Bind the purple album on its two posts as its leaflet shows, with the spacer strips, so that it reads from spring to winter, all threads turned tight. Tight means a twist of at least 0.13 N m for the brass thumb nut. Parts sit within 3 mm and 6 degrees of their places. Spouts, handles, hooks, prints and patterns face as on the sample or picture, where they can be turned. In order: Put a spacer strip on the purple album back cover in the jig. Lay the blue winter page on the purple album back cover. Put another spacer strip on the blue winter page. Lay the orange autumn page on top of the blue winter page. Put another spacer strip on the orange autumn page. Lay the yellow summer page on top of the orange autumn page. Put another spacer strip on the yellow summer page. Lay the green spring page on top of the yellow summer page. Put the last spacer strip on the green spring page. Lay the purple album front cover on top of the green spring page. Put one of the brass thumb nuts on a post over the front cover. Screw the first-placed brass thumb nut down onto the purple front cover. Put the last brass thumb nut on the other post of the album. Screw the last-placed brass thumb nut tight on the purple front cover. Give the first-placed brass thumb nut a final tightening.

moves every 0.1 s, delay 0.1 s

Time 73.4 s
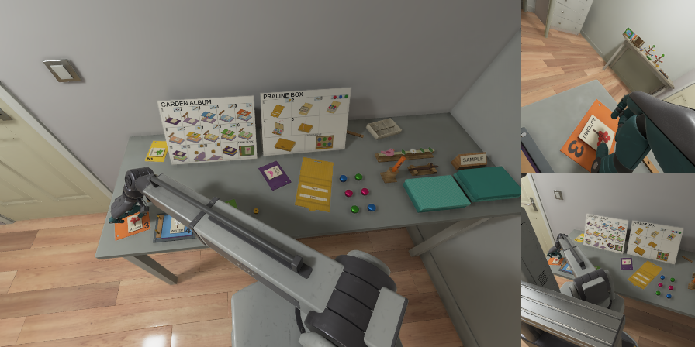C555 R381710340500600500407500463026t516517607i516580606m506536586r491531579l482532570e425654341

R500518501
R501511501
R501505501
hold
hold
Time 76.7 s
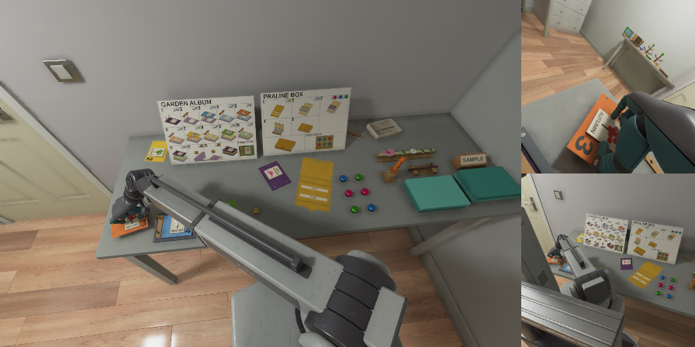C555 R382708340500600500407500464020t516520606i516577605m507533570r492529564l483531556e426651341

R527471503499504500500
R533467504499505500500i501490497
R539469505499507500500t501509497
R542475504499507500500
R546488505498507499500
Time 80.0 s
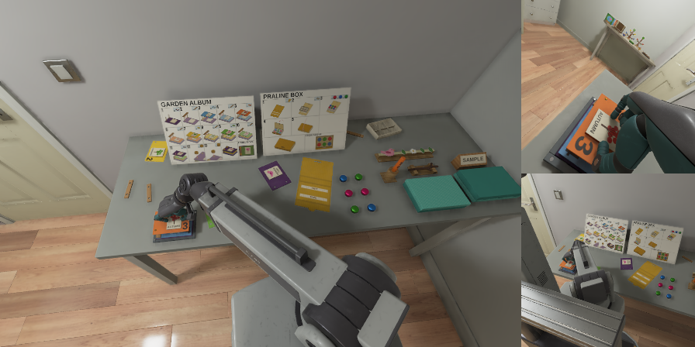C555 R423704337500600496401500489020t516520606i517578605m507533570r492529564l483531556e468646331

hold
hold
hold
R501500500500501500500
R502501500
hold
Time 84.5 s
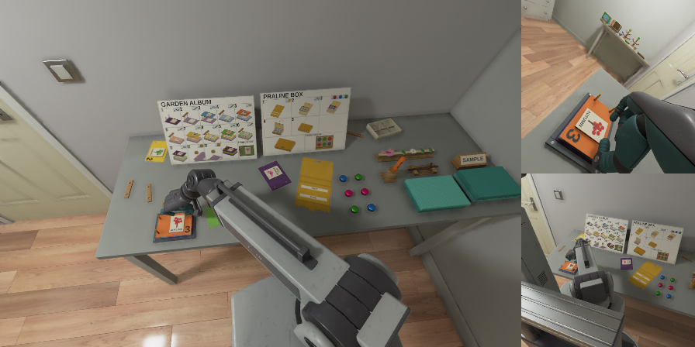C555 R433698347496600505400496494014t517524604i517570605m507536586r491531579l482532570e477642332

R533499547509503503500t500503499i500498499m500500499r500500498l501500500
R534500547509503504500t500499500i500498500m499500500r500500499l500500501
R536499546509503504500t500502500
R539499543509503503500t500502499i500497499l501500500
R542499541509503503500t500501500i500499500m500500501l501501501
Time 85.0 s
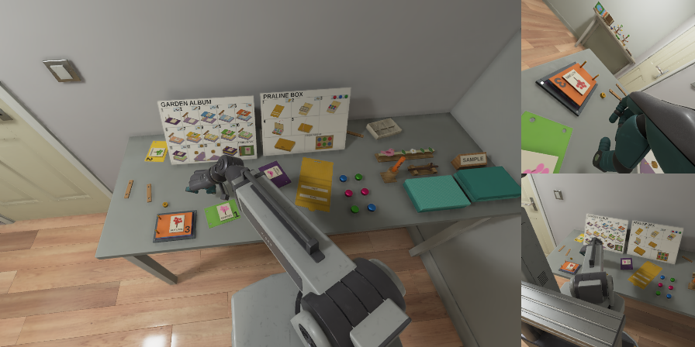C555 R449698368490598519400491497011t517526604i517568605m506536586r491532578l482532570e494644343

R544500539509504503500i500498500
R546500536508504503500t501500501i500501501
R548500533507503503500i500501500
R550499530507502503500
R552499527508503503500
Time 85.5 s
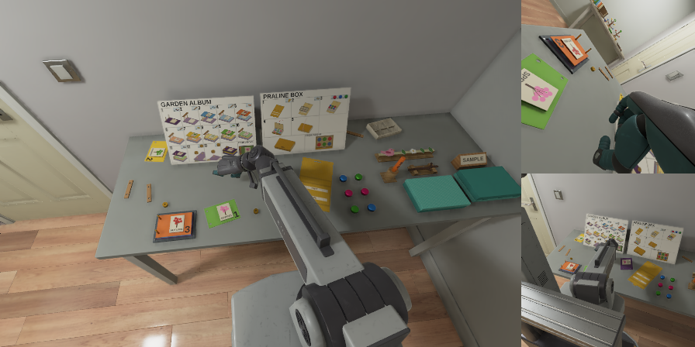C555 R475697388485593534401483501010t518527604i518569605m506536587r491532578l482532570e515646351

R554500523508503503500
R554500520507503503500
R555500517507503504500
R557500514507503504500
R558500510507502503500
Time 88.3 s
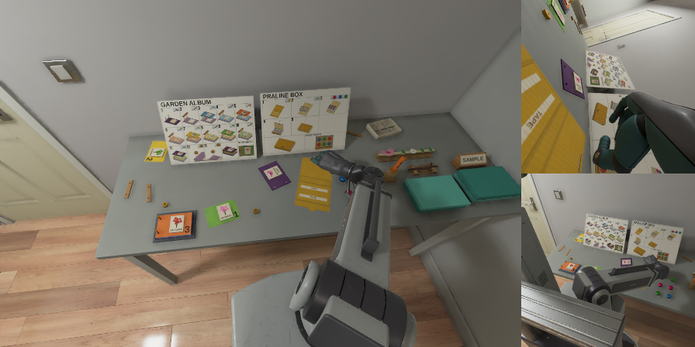C555 R568694397490574566416458534010t518527604i518569605m506536587r491532578l482532570e587656338

R553499503497526508500
R548501506494528512500
R537504513490528515500
R527506522487526516500
R523507535486524515500
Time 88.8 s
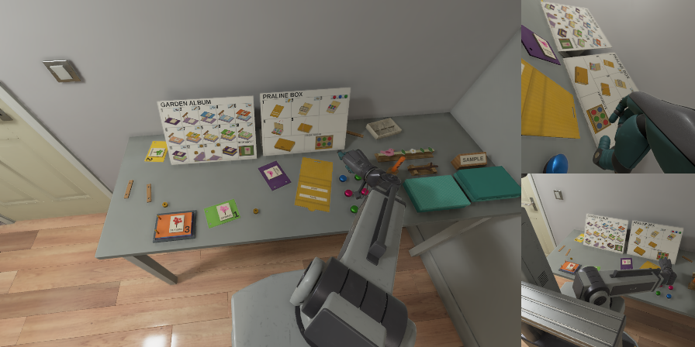C555 R591696403501584554455452575010t518527604i518569605m506536587r491532578l482532570e594657336

R525507547486521514500
R526507554486520512500
R527507554486520511500
R527507554487521510500
R527507554487521509500
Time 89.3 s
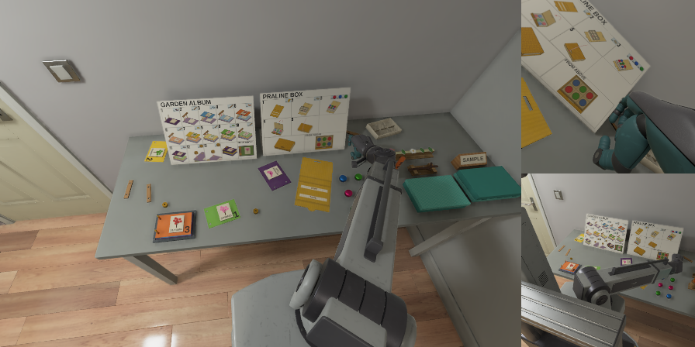C555 R604700425498594534490466594010t518527604i518569605m506536587r491532578l482532570e600655362

R527507554486522508500
R527507554486522507500
R526507553486521506500
R524507551486520505500
R520505542489517503500
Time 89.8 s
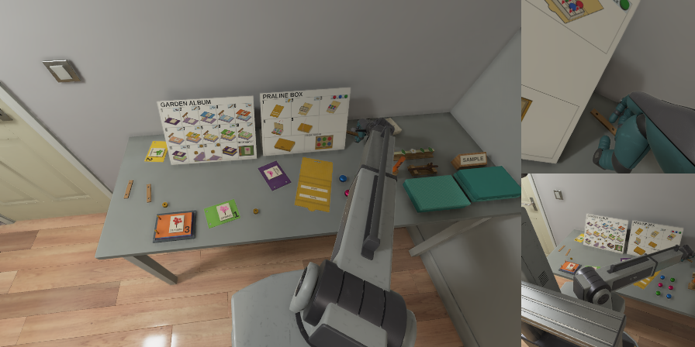C555 R617705450493599510528492596010t518527604i518569605m506536587r491532578l482532570e607651396

R515504530492513501500
R507502516495507500500
R502500507
hold
hold
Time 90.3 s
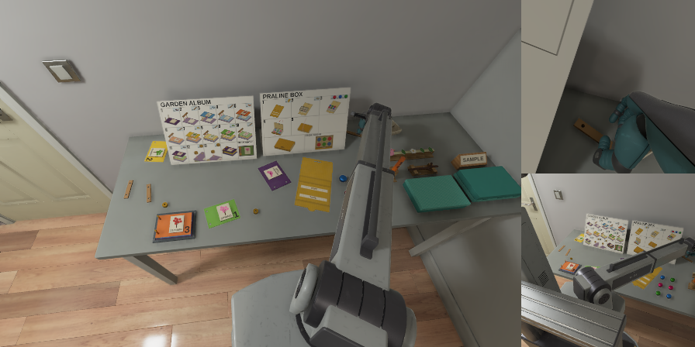C555 R621706458493600503539500592010t518527604i518569605m506536587r491532578l482532570e608651408

hold
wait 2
R495509503
R490519506
R488525508
R490525507
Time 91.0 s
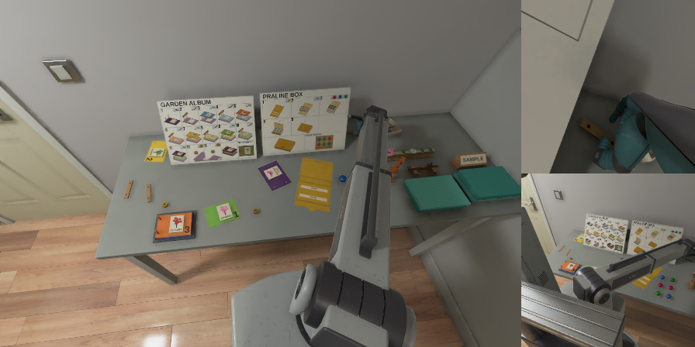C555 R618712460493600503539500592010t518527604i518569605m506536587r491532578l482532570e606656410

R494519504
R498513501
R499506500
R500502500
hold
hold
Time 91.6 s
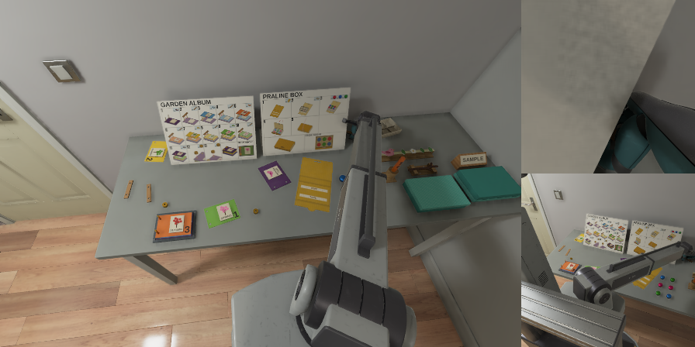C555 R617718461493600503539500592010t518527604i518568605m506536587r491532578l482532570e605661411

Rt500504500i500497501
Rt500505500i500496500
R500501500
Ri501496500
Ri501496500
Rt500501500i501496500
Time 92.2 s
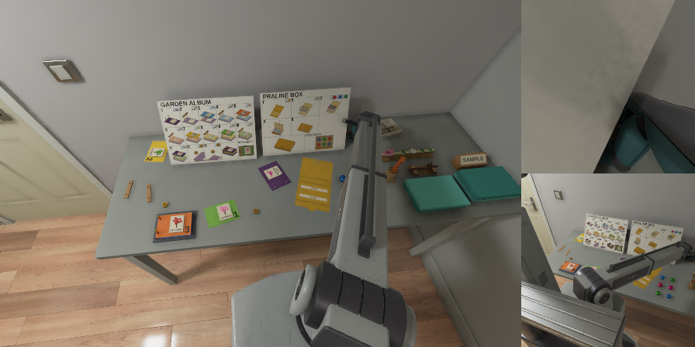C555 R617718461493600503539500592002t518532604i519563604m506536587r491532578l482532570e605661411

Rt500502500i500496499
Rt499500500i499500500
Rt500501499i500498499m500500499r500499498l500500499
Rt500502498i500497498m500499496r500499496l501499497
Rt501504498i501495498m500498496l501499496
Rm500498496r500499496l501499496
Rt500504498i501495498m501498496r500499496l501499496
Rt500505498i501495498m501498496r500499496l501500496
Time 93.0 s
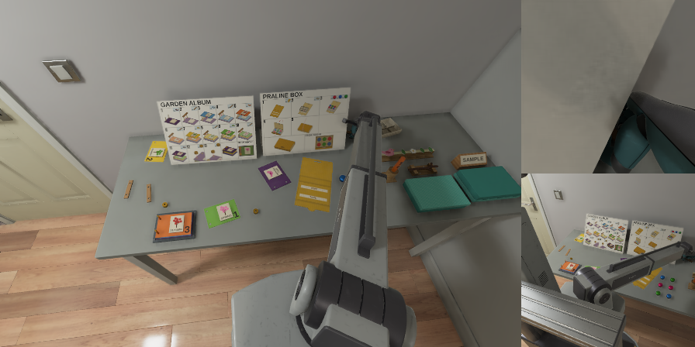C555 R617718461493600503539500592000t518533604i519561604m506534582r491530574l482531565e605661411

Ri501494497m500499496r500499496l501500497
Rt500506497m500499496r500499496l501500497
Ri501493497m500499496r500499496l501500497
R500500501m500499496r500499496l501500497
Rt500503498i500498500m500500497r500500496
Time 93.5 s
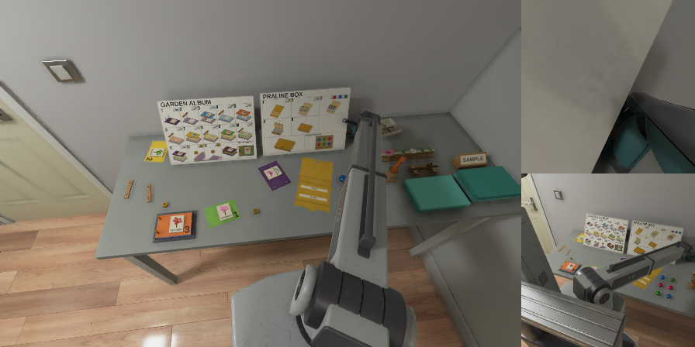C555 R617718461493600503539500592000t518534604i519560603m507532576r492529569l483531560e605661411

R500500501t500503497m500501499l501500501
R499499500t500504497i501497499r500501499l500500503
R500497500
R500494501t500506497i501493497r500500498l500500501
R500491501t500506497i501492496m500500499r500500497
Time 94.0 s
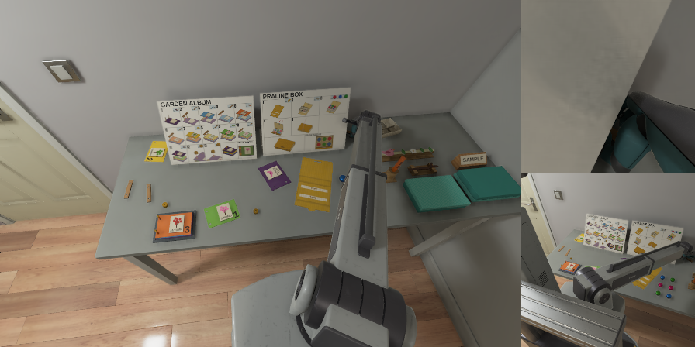C555 R617717461493600503539500592000t518535604i519561604m507533574r492529568l483531560e605659410

R499488500t500507497i501491496m500500497r500500496l501500499
R500487500
R500489500t500507496m500500497l501500499
hold
hold
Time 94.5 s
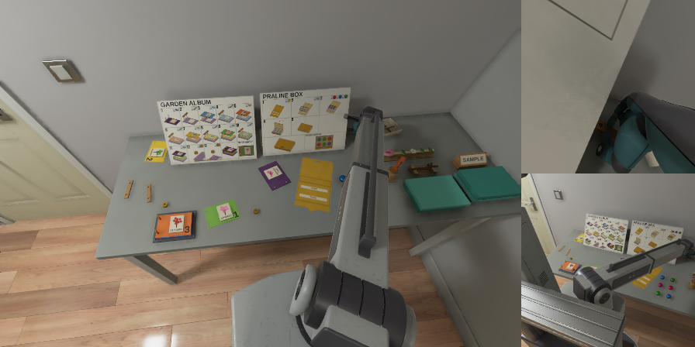C555 R617711461493600503539500592000t518535605i519560605m507533571r492529565l483530558e604655410

hold
R500486500
R500470500
R500456500
R500449500
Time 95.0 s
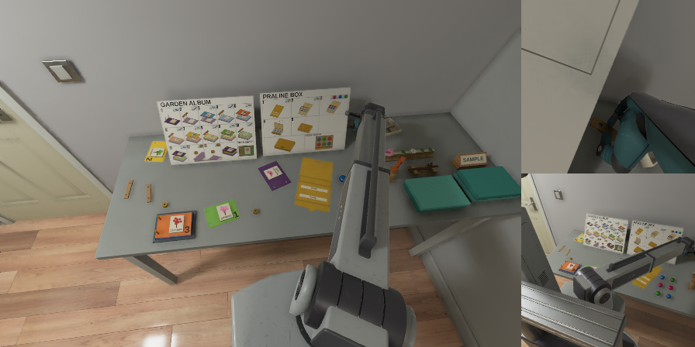C555 R617703461493600503539500592000t518535605i518560605m507533570r492529565l483530558e604646410

R499445500
R499445500
R499446500
R497446498501499500500
R490449492504495499500
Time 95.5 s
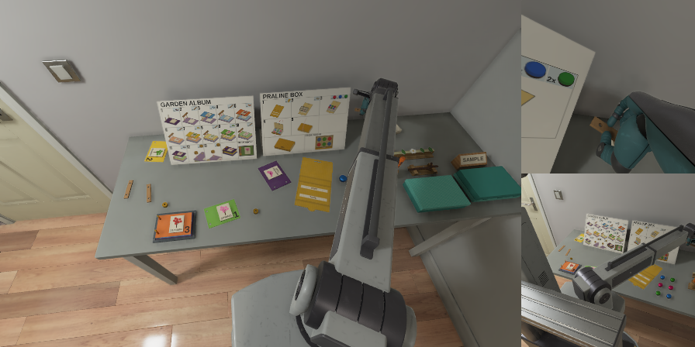C555 R617675461493600503539500592000t518535605i518560605m507533570r492529565l483530558e604621409

R481454484508490498500
R471465476511485496500
R463477469514481494500
R458490465516479492500
R457499464516478491500
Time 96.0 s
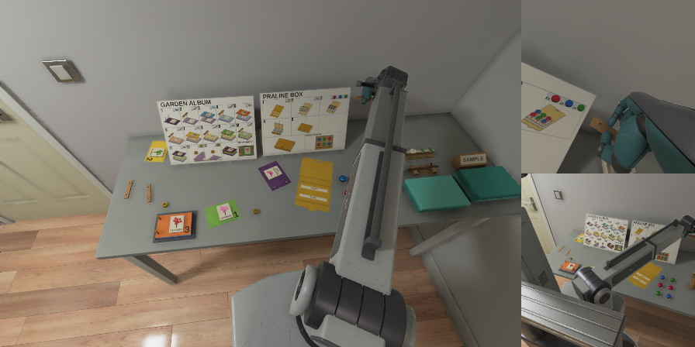C555 R603656450498598520516481597000t518535605i519560605m507533570r492529565l483530558e594613387

R457507465516478490500
R458513466515479489500
R460522467514480488500
R462529469513482488500
R466537473512484489500
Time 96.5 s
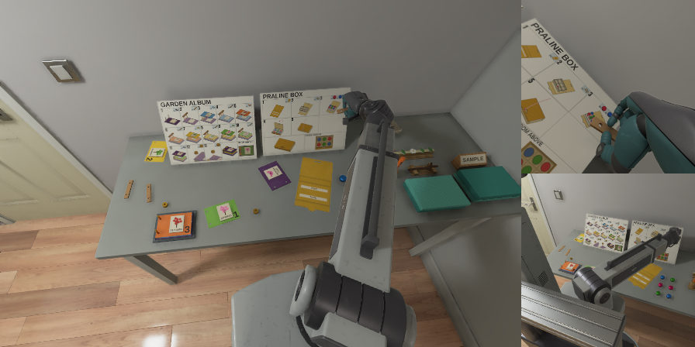C555 R582661433505589546474456586000t518535605i519560605m507533570r492529565l483530558e581628362

R471543477510486490500
R475548480508488491500
R477549481507490491500
R478548482506491491500
R479544484506491491500
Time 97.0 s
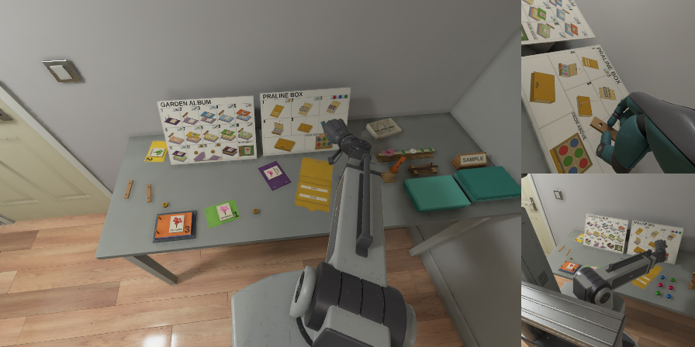C555 R568683422508578562449450570000t518535605i519560605m507533570r492529565l483530558e574651350

R484535488505493493500
R489524491503495495500
R494513496501497497500
R498505499
hold
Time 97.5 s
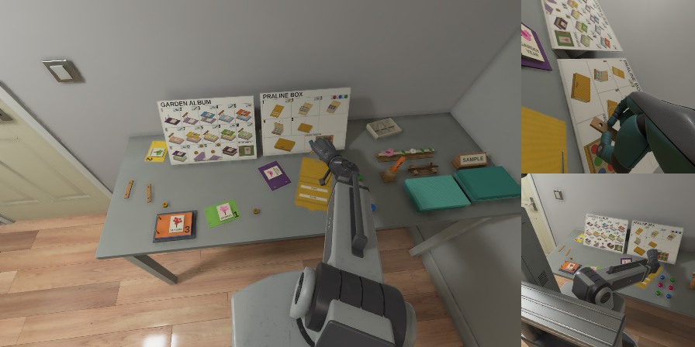C555 R562696417509573568438451561000t518535605i519560605m507533570r492529565l483530558e571661347

hold
hold
B499504500
B497510500
B495517500
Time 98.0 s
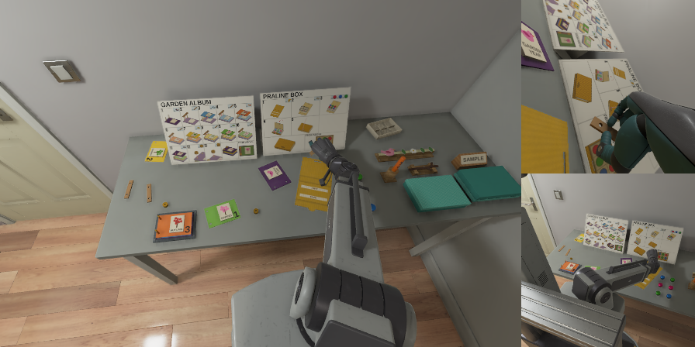C555 R561696416509573568438451561000t518535605i519560605m507533570r492529565l483530558e569661346

B494524500
B492531500
B490537500
B488543500
B487548500
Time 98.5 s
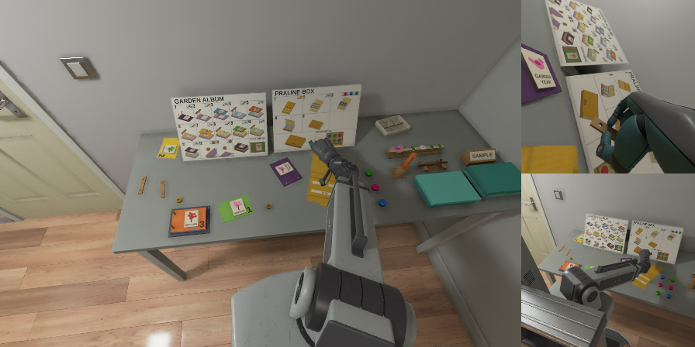C555 R552696416508573568437451560000t518535605i519560605m507533570r492529565l483530558e564660347

B486552500
B485555500
B484558500
B483560501
B483561501
